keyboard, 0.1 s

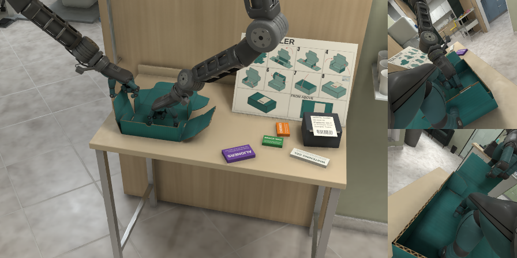R -121 992 1384, 0 100 0, -97 0 23, 48, tips 16 3 124, 15 89 124, 6 43 74, -10 41 66. L -252 901 1423, 18 98 -5, -96 18 23, 25, tips 16 -19 106, 16 -75 108, 6 -44 74, -10 -40 66. Base. Camera 1807, -1 59 81, 100 1 0

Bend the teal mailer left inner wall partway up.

R> x15 L> a13 r2 w3
